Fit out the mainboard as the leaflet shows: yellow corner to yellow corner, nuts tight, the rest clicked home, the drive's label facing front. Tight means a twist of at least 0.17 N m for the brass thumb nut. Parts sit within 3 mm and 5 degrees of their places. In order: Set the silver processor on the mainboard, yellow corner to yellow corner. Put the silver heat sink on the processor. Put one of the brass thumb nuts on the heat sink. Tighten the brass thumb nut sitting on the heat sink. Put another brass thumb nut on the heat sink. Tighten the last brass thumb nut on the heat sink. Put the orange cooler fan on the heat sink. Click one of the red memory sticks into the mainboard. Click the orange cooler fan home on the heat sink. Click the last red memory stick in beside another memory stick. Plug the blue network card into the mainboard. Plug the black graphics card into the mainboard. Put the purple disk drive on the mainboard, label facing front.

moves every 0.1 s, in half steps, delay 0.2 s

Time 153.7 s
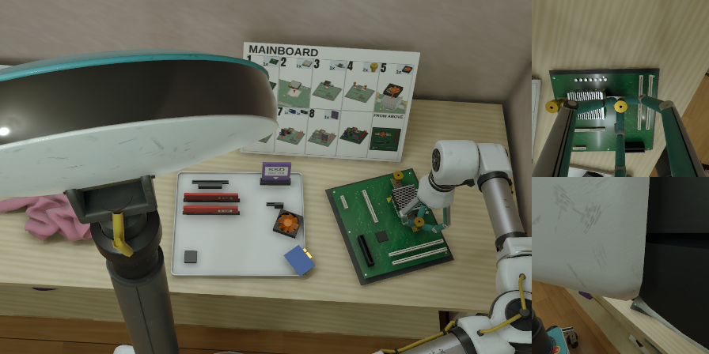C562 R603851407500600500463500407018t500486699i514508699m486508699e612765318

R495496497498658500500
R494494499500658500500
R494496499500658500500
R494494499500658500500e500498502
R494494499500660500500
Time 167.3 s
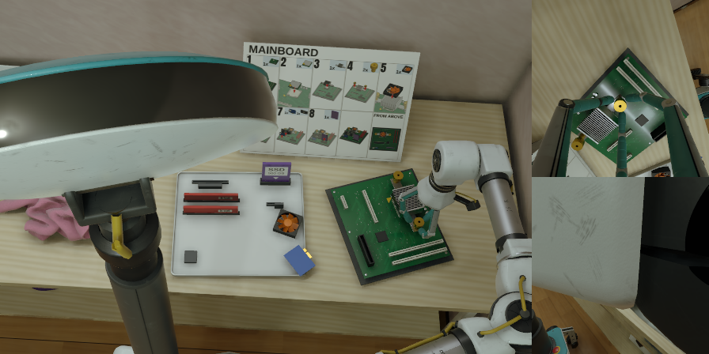C562 R603851406499600500414499449029t500479699i519508699m483513699e612766318

R475468494517494489500t500497500i502502500m497501500
R457468492531490480500t500491500i507505500m492504500
R438472492543486475500t500486500i511508500m488506500
R418478492550482468500t500484500i514509500m485508500
R403484493553480467500t500484500i515509500m485508500
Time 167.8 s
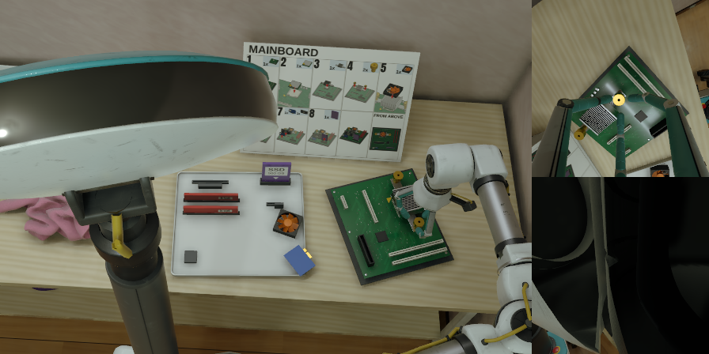C562 R600847407505600508415508447038t500474700i522512699m478513699e614766313

R389490493550476468500
R378494497543472473500e501502494
R367500499531470480500e494490525
R358504501522468486500e491484551
R354508504510466492500e481478574
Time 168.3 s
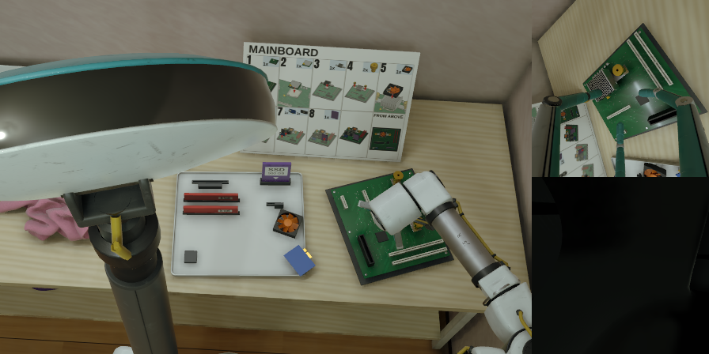C562 R583844408522588542429544445081t500453700i541524700m460523699e616767304

R354512504499464496500e474476588
R355514506488464499500e465474601
R357520509477464503500e453476608
R362524510469466503500e448480613
R372530512462468504500e437486615
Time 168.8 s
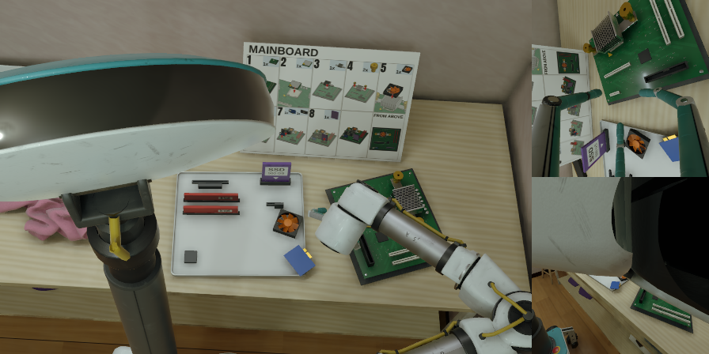C562 R555846409516584552446552434081t500453700i541524700m459523699e611762320

R391534510462474504500
R412536509466480505500
R439532507476486505500
R463526502485490503500
hold
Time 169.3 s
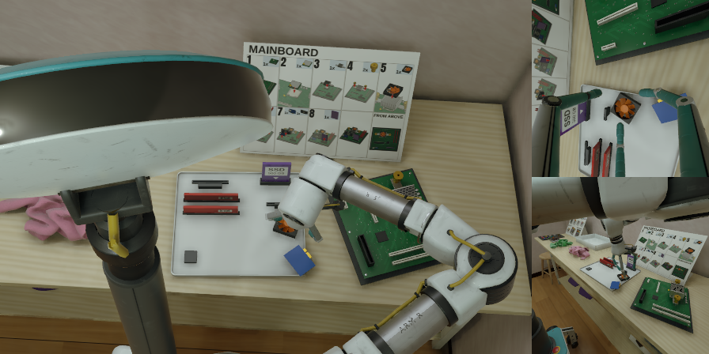C562 R530853411506594533461533414081t500453700i541524700m459523699e599759343

R492506498
hold
hold
hold
R498500500491500502500
